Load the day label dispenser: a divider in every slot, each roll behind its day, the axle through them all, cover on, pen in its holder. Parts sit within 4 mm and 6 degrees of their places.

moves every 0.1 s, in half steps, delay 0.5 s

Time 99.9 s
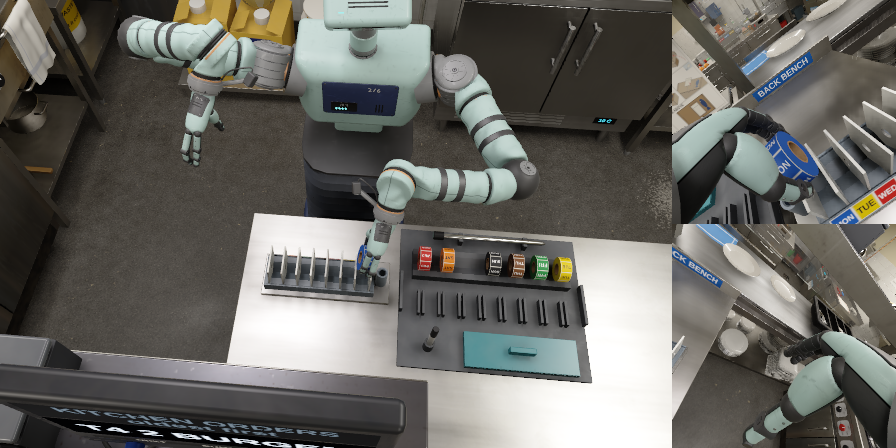C560 R434719424500600500455500410081t513490603i518589604m503590605e392706488 L517774388477597501507500600052t513492604i519428605m505427605e600748426

L503506504
L505504503
L506502501
L506502501
L506502501499500497500
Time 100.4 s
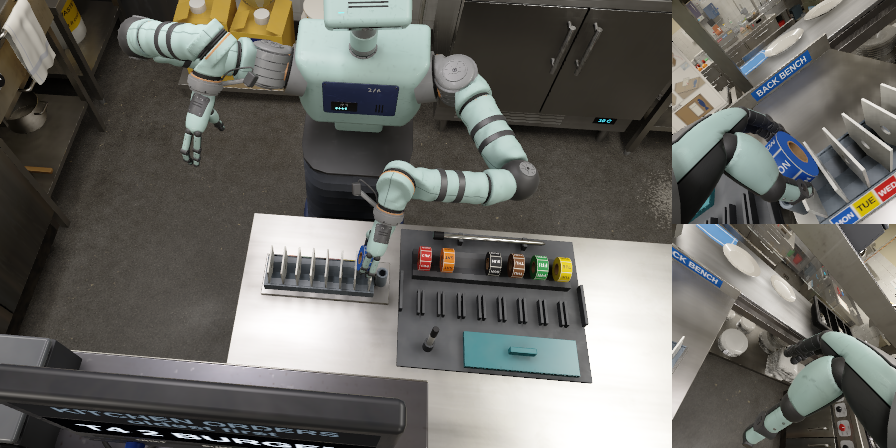C560 R434719424500600500455500410081t513490603i518589604m503590605e392706488 L516776388478597502509500600052t513492604i519428605m505427605e600749426

L501504503499500488500
L494506503498500478500
L489510503497500471500
L487516502497500471500
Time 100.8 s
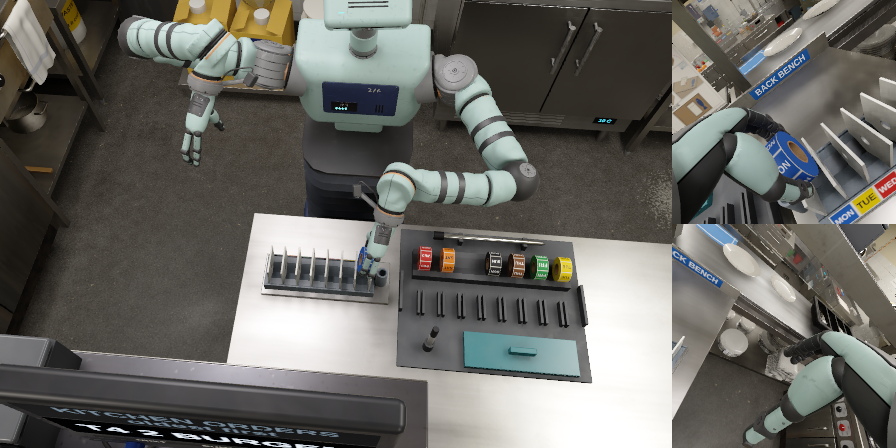C560 R434719424500600500455500410081t513490603i518589604m503590605e392706488 L517777389478598502509500600052t513492604i520428605m505427605e601750426

L491520504497500480500
L496524503498500490500
L501536503
L503546504
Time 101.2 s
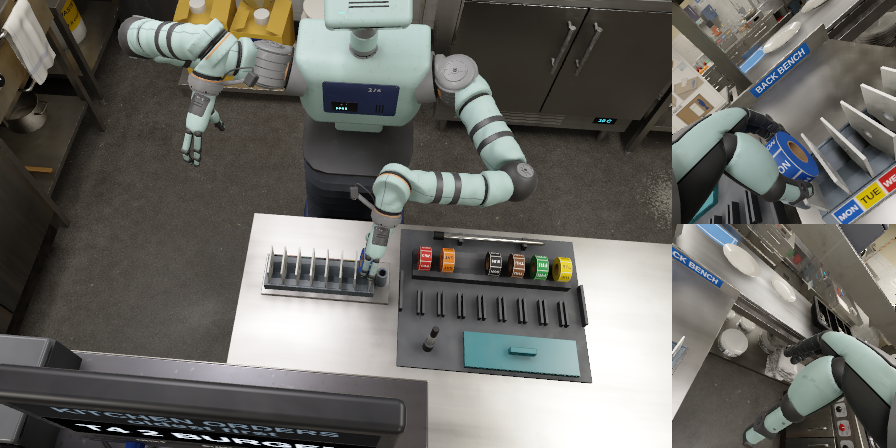C560 R434719424500600500455500410081t513490603i518589604m503590605e392706488 L517779388484599501509500600052t513492604i519428605m505427605e598749425

L504542502
L502530501
L501516503
hold
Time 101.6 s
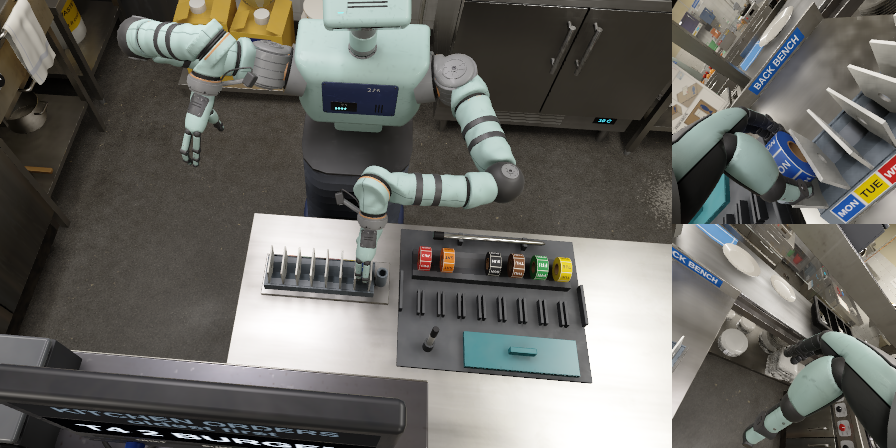C560 R434719424500600500455500410081t513490603i518589604m503590605e392706488 L515784389502600500509500600052t513492604i519428605m505427605e591747423

hold
Lt501485499i500507500m500507499
Lt500495500i500502500m500503500
Lt500501500i500499500m500499500
